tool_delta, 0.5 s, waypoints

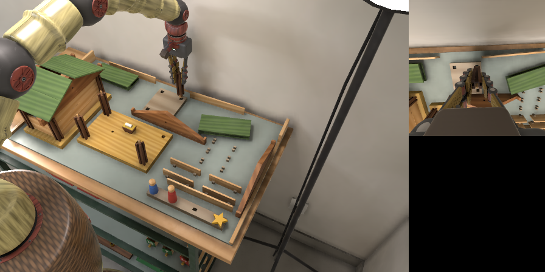R -90 889 1015, 0 100 0, 89 0 -45, 21. Base. Camera 1025, 0 77 63, 100 0 0

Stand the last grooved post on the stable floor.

R419517407499499500479
